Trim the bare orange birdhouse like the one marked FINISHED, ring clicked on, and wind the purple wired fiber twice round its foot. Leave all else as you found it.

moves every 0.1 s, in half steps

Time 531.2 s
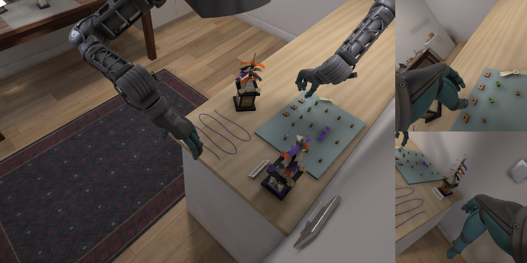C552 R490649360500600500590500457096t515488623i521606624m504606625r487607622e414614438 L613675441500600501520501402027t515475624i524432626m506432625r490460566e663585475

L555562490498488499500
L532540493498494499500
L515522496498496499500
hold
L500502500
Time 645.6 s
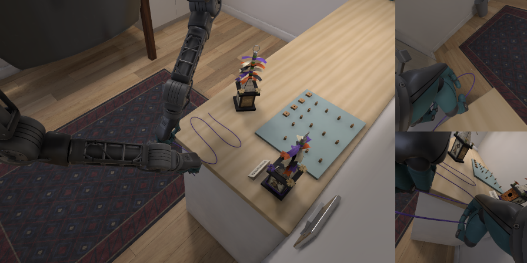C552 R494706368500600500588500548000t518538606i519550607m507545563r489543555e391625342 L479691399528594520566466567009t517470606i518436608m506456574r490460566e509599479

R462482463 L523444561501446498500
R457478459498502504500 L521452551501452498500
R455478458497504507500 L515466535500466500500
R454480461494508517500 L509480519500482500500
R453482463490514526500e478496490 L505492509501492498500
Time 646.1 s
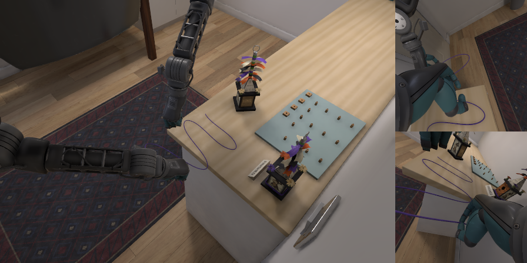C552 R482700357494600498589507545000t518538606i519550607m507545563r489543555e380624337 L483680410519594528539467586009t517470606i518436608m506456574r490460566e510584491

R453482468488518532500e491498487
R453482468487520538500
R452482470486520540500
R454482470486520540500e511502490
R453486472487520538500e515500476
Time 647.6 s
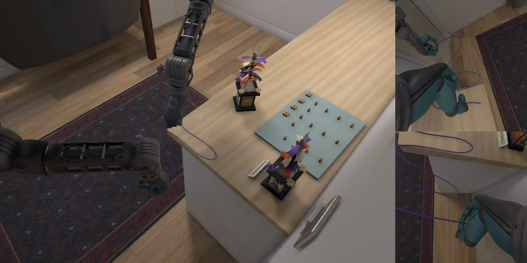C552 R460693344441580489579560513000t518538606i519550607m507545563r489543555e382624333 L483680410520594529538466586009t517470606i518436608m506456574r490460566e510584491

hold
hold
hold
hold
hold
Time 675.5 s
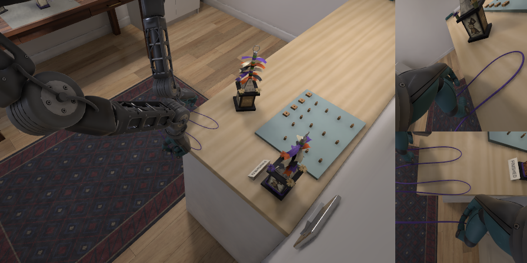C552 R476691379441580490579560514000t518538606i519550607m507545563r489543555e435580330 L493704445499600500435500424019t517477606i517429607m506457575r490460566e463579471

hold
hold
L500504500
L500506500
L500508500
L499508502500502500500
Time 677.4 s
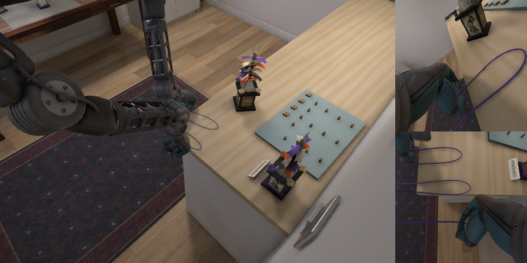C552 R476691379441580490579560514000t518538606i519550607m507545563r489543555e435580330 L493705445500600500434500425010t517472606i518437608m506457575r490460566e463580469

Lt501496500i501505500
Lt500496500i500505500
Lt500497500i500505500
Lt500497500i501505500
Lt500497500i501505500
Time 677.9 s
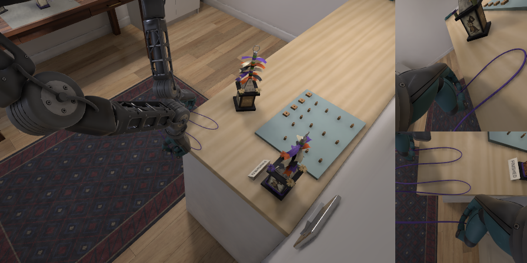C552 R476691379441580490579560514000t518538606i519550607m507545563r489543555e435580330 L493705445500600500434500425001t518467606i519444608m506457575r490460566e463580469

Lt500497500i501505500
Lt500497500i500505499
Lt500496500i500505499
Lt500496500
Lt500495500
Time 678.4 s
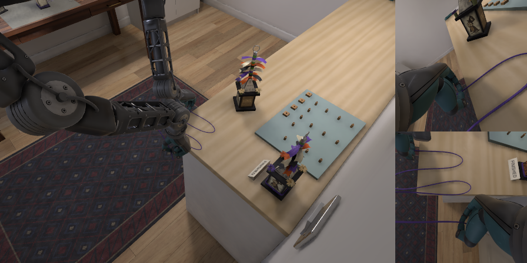C552 R476691379441580490579560514000t518538606i519550607m507545563r489543555e435580330 L493705445500600500434500425000t517463607i519449609m506457574r490460566e463580469

Lt500498499
Lt501494496i502506495m500500498r500500498
Lt501491494i502510493m500500497r500500497
Lt501490494i502510493m500500497
Lm500500497r500500497
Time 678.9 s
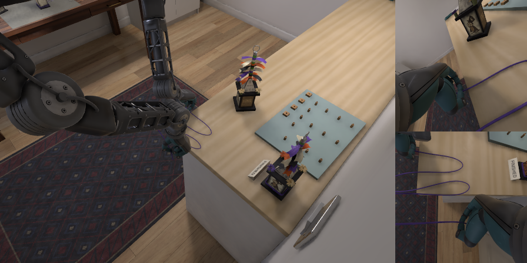C552 R476691379441580490579560514000t518538606i519550607m507545563r489543555e435580330 L493705445500600500434500425000t517461605i520451607m506457572r490460564e463580469

Lt501492496m500500497r500500497
Lm500500497
Lm500500497r500500497
Lm500500497
L500498500m500500497r500499497
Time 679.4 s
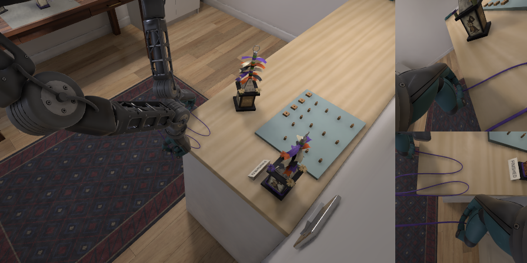C552 R476691379441580490579560514000t518538606i519550607m507545563r489543555e435580330 L493705445500600500434500425000t517461605i520451607m507456567r490460559e463580469

L500492500m500500497
L500484500m500500497r500499498e502494514
L502476501500498500500m500499498r500499498e502488521
L502470501m500499498e498484523
L500472500r500499499e496486518
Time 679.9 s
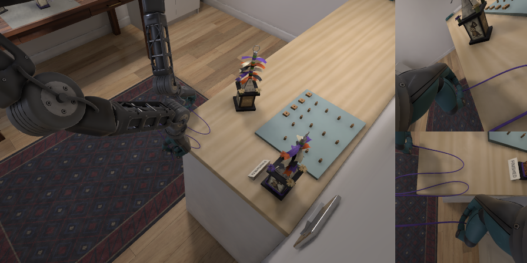C552 R476691379441580490579560514000t518538606i519550607m507545563r489543555e435580330 L493700445499600500435500424000t517461605i520451607m507455563r490458556e463578473

L500480500r500499500e498490514
L501490498r500499500
hold
hold
hold
R495498496499502502500 L501498503500502500500
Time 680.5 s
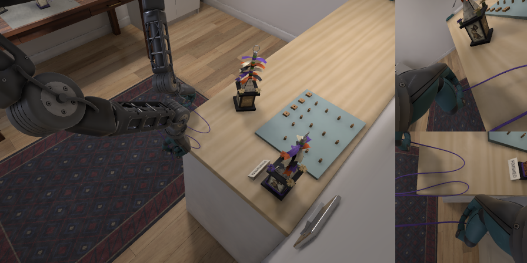C552 R476691379441580490579560514000t518538606i519550607m507545563r489543555e435580330 L493698445500600500435500424000t517461605i520451607m507455563r490457556e463577475

R487498490e484506486 L501496503501506503500
R477496483500504500500e469512471 L499492506502512505500
R464494473498504499500e456516456 L499488506503518508500
R452490461497506501500e447514443 L499484511505526509500
R440488453497508501500 L501482512506532511500
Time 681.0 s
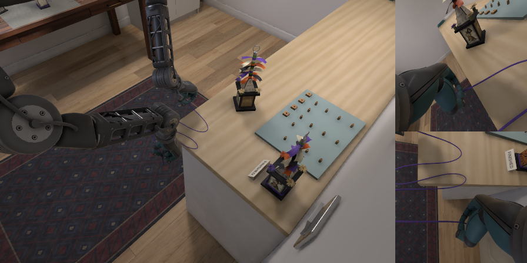C552 R467689372440580491579561509000t518538606i519550607m507545563r489543555e426583321 L493695447494600504423498436000t517461605i520451607m507455563r490457556e466574479

R430486446497510501500 L501480516507536514500
R424486446496510500500 L503478517508540517500
R422486445496512500500 L504478520508540517500
R420488448497512503500e439486435 L506480520507538514500
R418488447497510503500e441482440 L506482520507538514500
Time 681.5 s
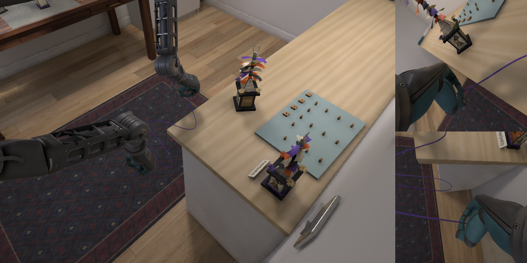C552 R446685357439579494579561499000t518538606i519550607m507545563r489543555e409582302 L493689452483597515406489467000t517461605i520451607m507455563r490457556e475567488

R418488449497510501500e436480447 L508484521507536514500
R415490450497510501500e432480451 L510484522507536514500
R415492450495510502500e431478458 L511486520507536514500
R417492451495510502500e431476462 L512486523507534514500
R413492454497510501500e432472467 L509488524507532514500
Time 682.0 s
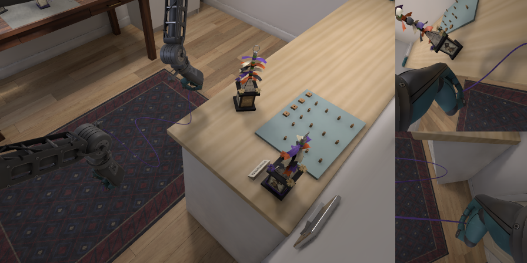C552 R424683344439579497579561489000t518538606i519550607m507545563r489543555e391576289 L496685458478593528403478498000t517461605i520451607m507455563r490457556e486559494

R413494454497512501500e431468469 L513490524505532513500
R412494456497512503500e433468474 L516490523505532513500
R413494458497510503500e433466478 L515490525506530511500
R412494458496510500500e434464481 L514492526506530511500
R412494456496510500500 L516494527506528511500
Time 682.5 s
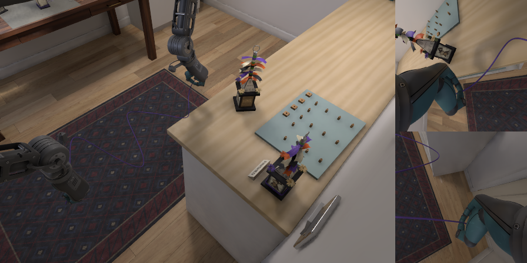C552 R400681333438578501577561479000t518538606i519550607m507545563r489543555e373567282 L499682465477589539409466524000t517461605i520451607m507455563r490457556e498553496

R412496456497510501500 L519494526506526511500
R411496459497510501500 L521494527504526511500
R409496459496510500500 L520494529504526511500
R410498461496510500500e450458495 L521496531505524509500
R410498461497510501500 L523496530505524509500
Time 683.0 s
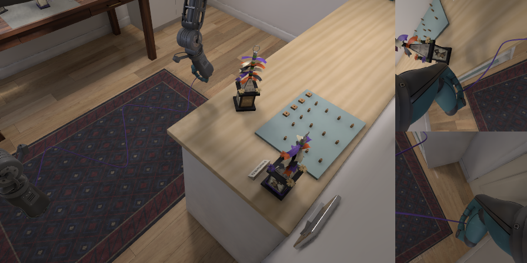C552 R376680322438578505574561470000t518538606i519550607m507545563r489543555e356556280 L505681473480585548420457543000t517461605i520451607m507455563r490457556e508547495

R413498460497510501500 L527496532505522509500
R410498461495510502500 L528498535505520509500
R409498463495510502500 L529498537503518508500
R409498463497510501500 L533498539504518506500
R409498463497510501500 L537500543504516506500
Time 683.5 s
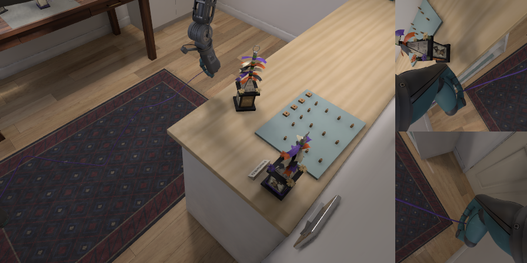C552 R352679312438578508570560462000t518538606i519550607m507545563r489543555e345546282 L513680483484582555433450554000t517461605i520451607m507455563r490457556e515542494

R413498465496510500500 L543500546502514505500
R419500470496508500500e483478503 L546500549502510505500e524486491
R430500475498508499500 L544498549501508503500e521488492
R446500478498506499500 L539500540502506501500e513492495
R456500485497504501500 L531500534502504501500e504494500
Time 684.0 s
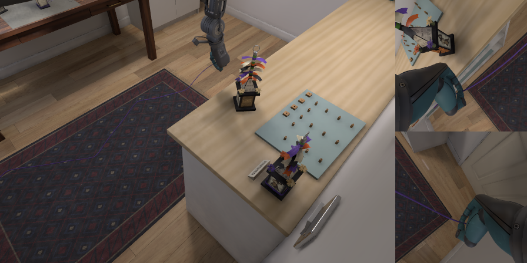C552 R333679305438578511567559455000t518538606i519550607m507545563r489543555e340541283 L524680495486580558439447559000t517461605i520451607m507455563r490457556e520539493

R474500490 L522500523e502498501
R485500493500502500500 L515498516500502500500
hold
L504500502
hold
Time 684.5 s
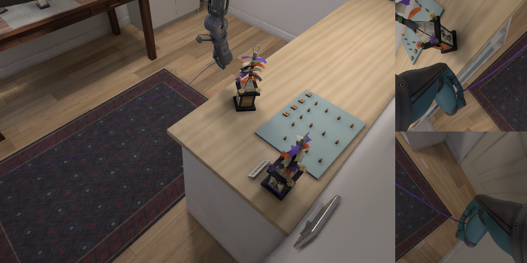C552 R330679304438578511566559454000t518538606i519550607m507545563r489543555e339540283 L527680498486580558440447560000t517461605i520451607m507455563r490457556e521538493

hold
hold
hold
hold
hold
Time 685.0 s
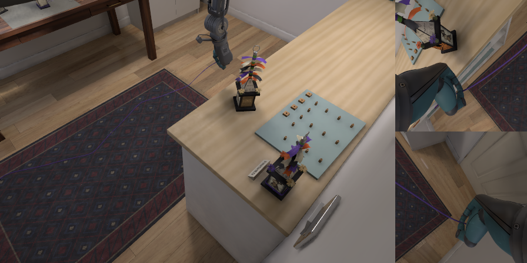C552 R331679304438578511566559454000t518538606i519550607m507545563r489543555e339540283 L527680498486580558440447559000t517461605i520451607m507455563r490457556e521538493

hold
hold
hold
hold
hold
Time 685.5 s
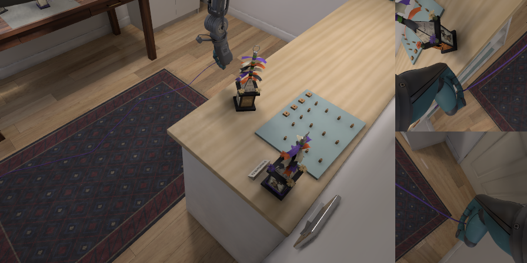C552 R331679304438578511566559454000t518538606i519550607m507545563r489543555e339540283 L527680497486580558440447559000t517461605i520451607m507455563r490457556e521538493

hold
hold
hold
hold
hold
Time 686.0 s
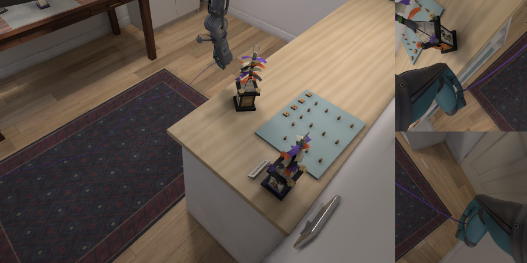C552 R331679304438578511566559454000t518538606i519550607m507545563r489543555e339540283 L527680498486580558440447559000t517461605i520451607m507455563r490457556e521538493

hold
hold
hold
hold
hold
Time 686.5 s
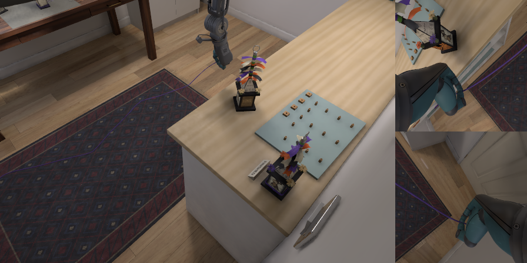C552 R331679304438578511566559454000t518538606i519550607m507545563r489543555e339540283 L527680498486580558440447559000t517461605i520451607m507455563r490457556e521538493

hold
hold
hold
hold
R495500496
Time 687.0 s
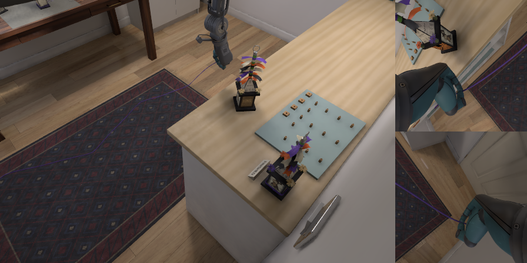C552 R331679304438578511566559454000t518538606i519550607m507545563r489543555e339540283 L527680498486580558440447559000t517461605i520451607m507455563r490457556e521538493

R490500489
R480500480
R476500476
R472498474
R472498474
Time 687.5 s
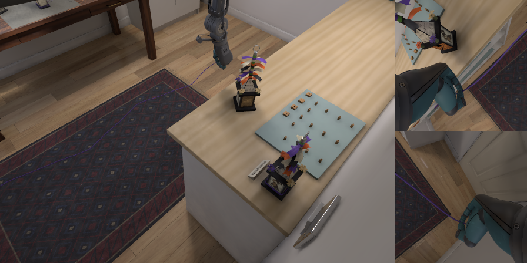C552 R325679298438578511566559454000t518538606i519550607m507545563r489543555e338539284 L527680498486580558440447559000t517461605i520451607m507455563r490457556e521538493

R479500479
R487500485
R494500493
hold
hold
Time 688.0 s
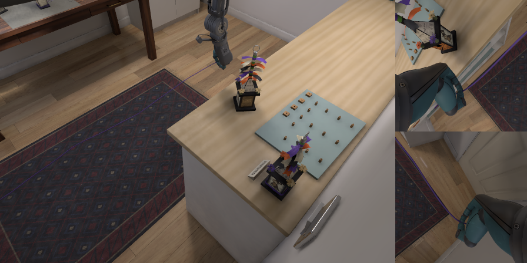C552 R322679296438578511566559454000t518538606i519550607m507545563r489543555e338538284 L527680497486580558440447559000t517461605i520451607m507455563r490457556e521538493

hold
hold
hold
hold
hold
